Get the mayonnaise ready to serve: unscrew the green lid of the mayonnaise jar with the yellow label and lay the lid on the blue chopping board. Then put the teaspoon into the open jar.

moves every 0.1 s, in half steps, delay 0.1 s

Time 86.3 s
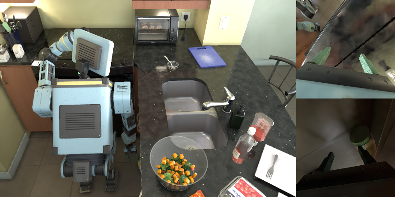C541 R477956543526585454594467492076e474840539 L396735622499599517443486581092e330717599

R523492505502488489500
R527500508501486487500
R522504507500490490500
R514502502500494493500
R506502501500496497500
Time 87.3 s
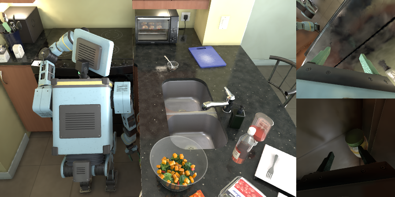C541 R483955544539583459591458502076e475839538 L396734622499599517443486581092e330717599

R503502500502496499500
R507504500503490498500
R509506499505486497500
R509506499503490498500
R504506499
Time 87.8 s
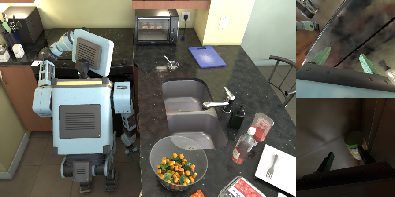C541 R484956544543583464590457508076e475840538 L396734622499599517443486581092e330717599

R501506502
R501504502
hold
R502504499
hold
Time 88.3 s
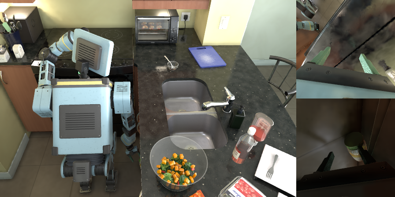C541 R485957544543583465590457508076e474840539 L396734622499599517443486581092e330717599

R500502500
R500500500
hold
hold
hold
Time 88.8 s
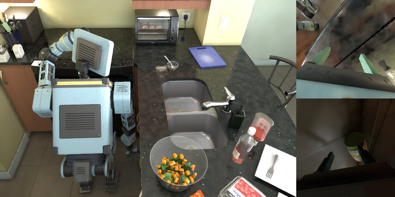C541 R485958544543583465590457508076e473840540 L396735622499599517443486581092e330717599

hold
hold
R500502500
hold
R496502498
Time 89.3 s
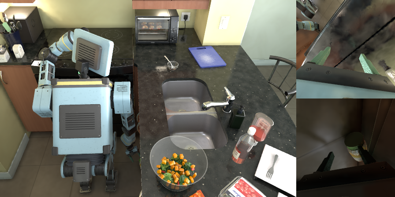C541 R485958544543583464590457508076e473840540 L396734622499599517443486581092e330717599

R493502497
R490504497
R493504497
R493502497
R496502498
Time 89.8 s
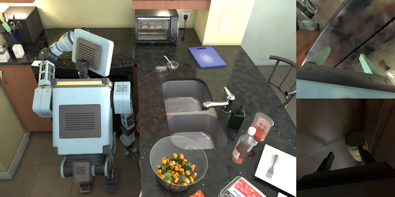C541 R484958543544583464590456508076e471840541 L396735622499599517443486581092e330717599

hold
hold
hold
R494502499501502509500
R489500498500504514500
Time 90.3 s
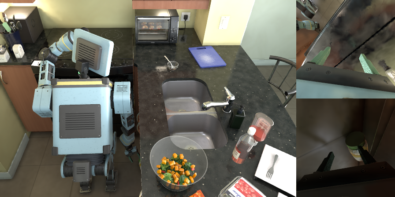C541 R483958543543583465590457508076e471840541 L396735622499599517443486581092e330717599

R479498495497508520500
R467498494491514521500
R465490493488516514500
R472480495487514506500
R494482495488502501500
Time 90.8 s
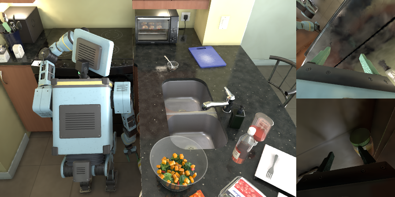C541 R476956542527585456595470500076e475840537 L396735622499599517443486581092e330717599

R515490494492490496500
R528498495495482493500
R528502495497482495500
R520502501
R510502500
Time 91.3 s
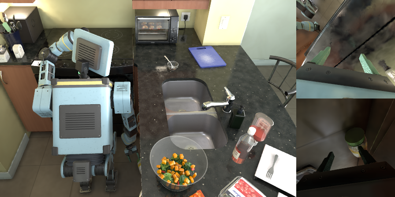C541 R480955541534582454594467512076e476839538 L396734622499599517443486581092e330717599

hold
R500500500
R500500503500498500500
hold
hold
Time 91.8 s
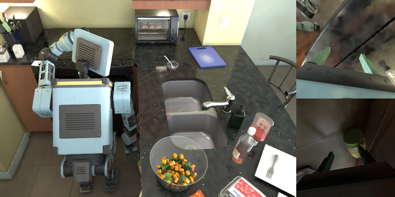C541 R481955541535582454594467512076e476839538 L396734622499599517443486581092e330717599

R505504511515502490500
R512508521524504483500
R513510515517504486500
R510510507
R504506502502502499500
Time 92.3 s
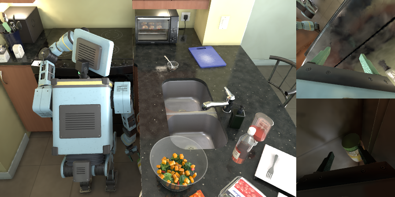C541 R484957544541583463590458506076e475840538 L396734622499599517443486581092e330717599

R497504500501504502500
R488502496498508504500
R479500498497514507500
R472500498497520510500
R470500496497524510500
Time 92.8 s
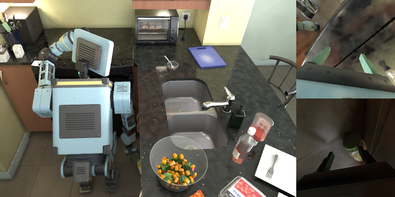C541 R481957544536584459592460499076e473840540 L396734622499599517443486581092e330717599

R466502497498526511500
R466502497496528512500
R467504499498528514500
R468504500499526513500
R474500499500520510500
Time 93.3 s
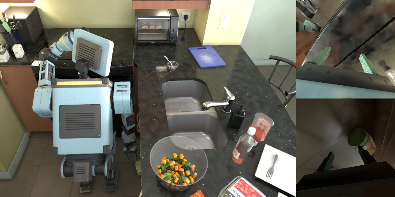C541 R472957543517585450592469477076e473839542 L396735622499599517443486581092e330717599

R484494499499512506500
R497488500
R506486501498496501500
R518492497499484498500
R525498497498474494500
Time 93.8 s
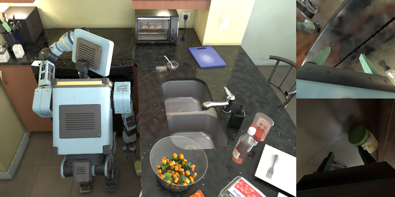C541 R471955543511585449592471473076e475839539 L396734622499599517443486581092e330717599

R526502499497468492500
R527502500498466494500
R529502499498468494500
R528502498498470494500
R517500500498478494500
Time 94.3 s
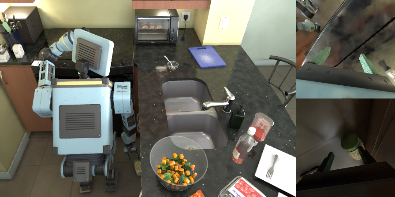C541 R478955543531583453594466501076e475839539 L396734622499599517443486581092e330717599

R512500499499486496500
hold
hold
hold
R503502500503498500500
R506506501504496499500
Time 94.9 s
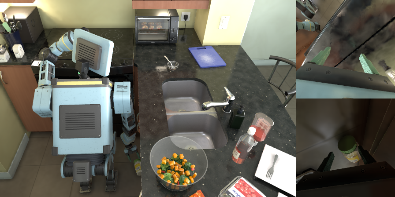C541 R480955543537582456593464509076e474840540 L396735622499599517443486581092e330717599

R512512499510492500500
R515518504514490500500
R521522502517486500500
R519522506518482502500
R517520500515476504500
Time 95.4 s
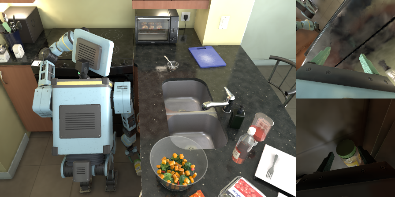C541 R483959543540586468592463513076e475840538 L396735622499599517443486581092e330717599

R508518501512472506500
R506516501509474506500
R506512501506480505500
R503508500504488502500
R502504499503492500500
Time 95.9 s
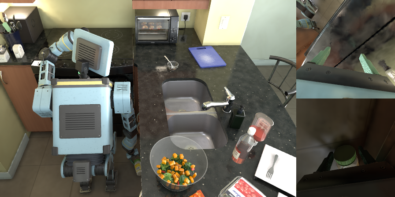C541 R486964543540590486589465529076e476840534 L396735622499599517443486581092e330717599

R498502501
hold
hold
hold
R499500498501500502483
hold
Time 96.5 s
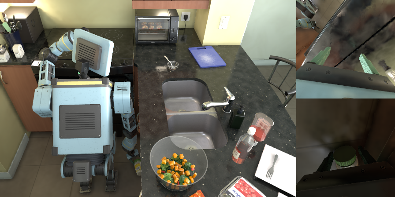C541 R486964543541591488588465532076e476840534 L396734622499599517443486581092e330717599

R499500498500500500500
R498500501
R493500507498500501500
R487500516498500504494
R479500529497502510500
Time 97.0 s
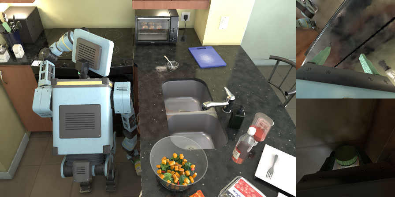C541 R486964544540591488588465532064e476840534 L396735622499599517443486581092e330717599

R475500537496502512500
R472498540496502512500
R471498538495502511500
R473498541495502511500
R473496539495502511500
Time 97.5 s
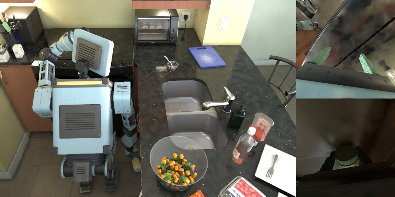C541 R479964553531594486592475531064e475839539 L396735622499599517443486581092e330717599

R479496529496502508500
R485498520496500505500
R491498511
R497496502
R500496500
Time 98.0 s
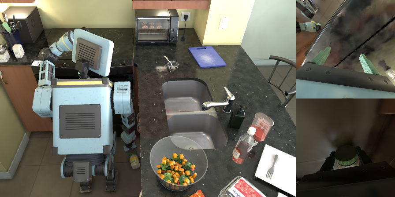C541 R474964560524596483593482531064e472839545 L396735622499599517443486581092e330717599

hold
hold
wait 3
R502500499
hold
hold
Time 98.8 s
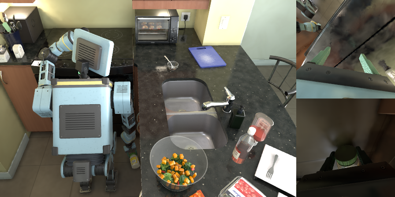C541 R474964560524596483593482531064e473839545 L396735622499599517443486581092e330717599

R500504500500500500526
hold
R500502500
hold
hold
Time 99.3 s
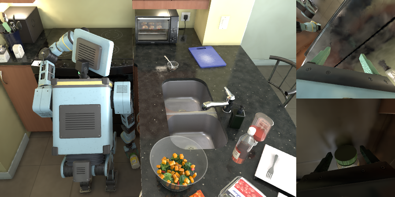C541 R475964560524595483593482531090e471839546 L396735622499599517443486581092e330717599

hold
hold
hold
R498500501
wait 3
R503502490
R505502479499502498500
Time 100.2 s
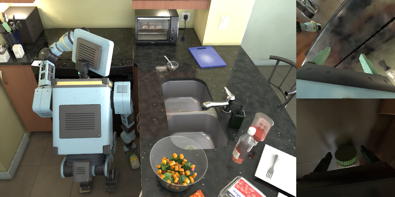C541 R474964560524596483593482531090e471839546 L396735622499599517443486581092e330717599

R511502463498504497500
R515502455498504497500
R519504447498504497500
R517504451498504497500
R511504460498502497500
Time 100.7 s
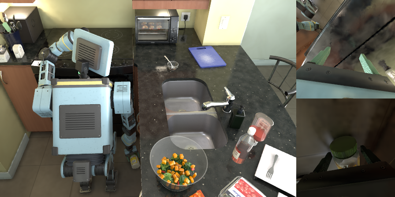C541 R477965550526595480594480528090e474839540 L396735622499599517443486581092e330717599

R506502474499502498500
R502500486
hold
R501500502
hold
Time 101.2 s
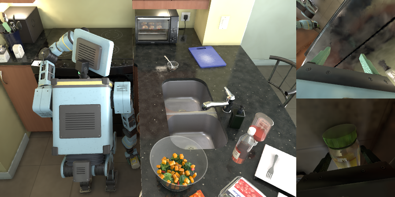C541 R479965544527594479594479527090e475840537 L396734622499599517443486581092e330717599

hold
hold
R500500500500500500460
R500500500500500500460
R500500500500500500460
R500500500500500500460
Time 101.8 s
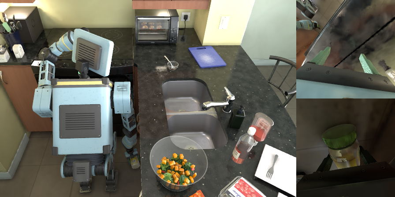C541 R479965544527594479594479527073e475840537 L396735622499599517443486581092e330717599

R500500500500500500490
R500500500500500500490
R500500500500500500490
hold
R498498504
R497494510
R491488519499504498500
R483482524496508498500
R473478527493516500500
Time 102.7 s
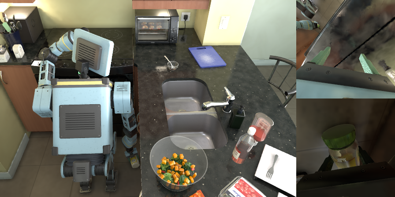C541 R478964546527594478594479526069e476840537 L396735622499599517443486581092e330717599

R467476523488524501500
R465474523488528501500
R462474522488530501500
R463476521488530501500
R463478524487530499500
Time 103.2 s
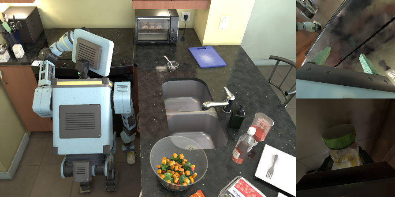C541 R470958552520591465598481507069e475839541 L396734622499599517443486581092e330717599

R467480519487526499500
R466482517490524503500
R466484512492520503500
R470488506495514503500
R476492500496512505500
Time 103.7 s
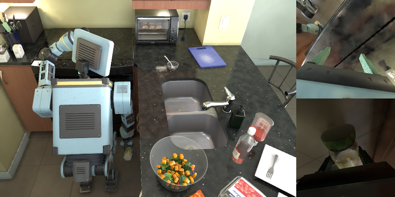C541 R464954558514587453597479489069e471839549 L396735622499599517443486581092e330717599

hold
hold
hold
hold
R489498495498502501500
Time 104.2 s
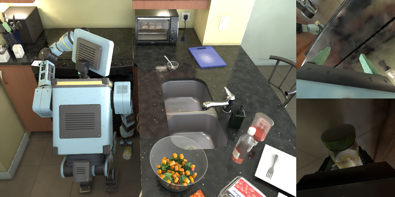C541 R463953559511587452597480486069e471838549 L396735622499599517443486581092e330717599

R495500496499500498500
R508500497501496494500
R522500499503492490500
R534502500504488488500
R533500506504488488500
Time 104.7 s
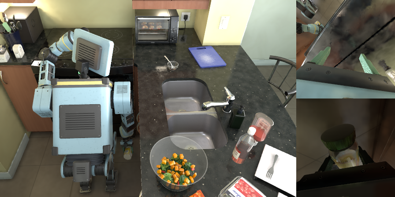C541 R466953559518587454596475490069e471839549 L396735622499599517443486581092e330717599

R523498505501492492500
R514498502501494494500
hold
hold
hold
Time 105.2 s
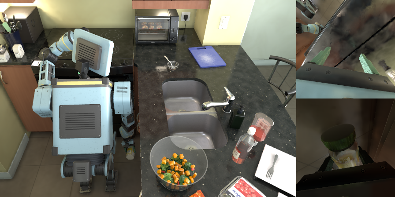C541 R470953559526586456595469495069e471838549 L396735622499599517443486581092e330717599

R500494503e494494502 L499494498
R501480504e494478502 L500478497e500476493
R499462506e496462501 L499460496e501458487
R501450504502500499500e503454493 L500450497e502452486
R500450500e499452496 L500454500e504454488
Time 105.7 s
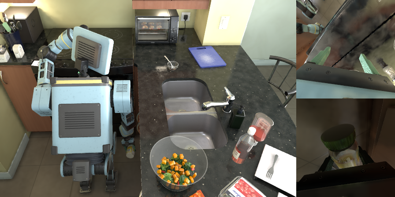C541 R470948560525587457595470495069e470834549 L396728621499599517443486581092e330712598

R503460498e483448514 L500466503e500460490
R500476497498500501500e455446547 L501482504e497472495
R499490496e454464552 L499498506
R498498497e477488526
R501502502499500498500e496504505
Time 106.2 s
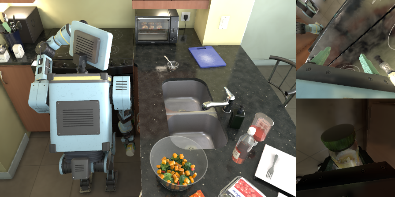C541 R470941559525586457595470495069e464821556 L396722622499599517442486581092e330704596

R498500504e501504502 L500496497
Re501502502
hold
hold
R495496496501500502500
